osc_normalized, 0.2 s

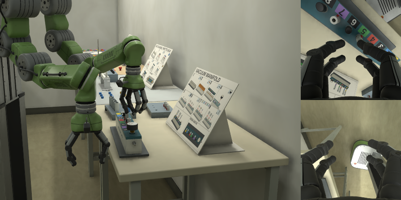R 367 -462 934, 0 0 -100, -96 -27 0, 68, tips 18 -42 146, 18 42 146, -18 42 146, -18 -42 147. L 462 -56 980, 0 0 -100, -80 60 0, 22, tips 19 19 147, 18 -19 147, -18 -19 147, -18 20 147. Base. Camera 634 -1548 1384, -7 97 -23, 100 7 0

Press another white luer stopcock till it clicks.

[-0.003, 0.001, 0.002, 0.000, 0.000, 0.000, -0.08, 0.000, 0.000, 0.000, 0.000, 0.000, 0.000, 0.000, 0.000, 0.000, 0.000, 0.000, 0.000, -0.008, -0.001, -0.048, 0.000, 0.000, 0.000, 0.64, 0.000, 0.000, 0.000, 0.000, 0.000, 0.000, 0.000, 0.000, 0.000, 0.000, 0.000, 0.000, 0.000, 0.000, 0.000]
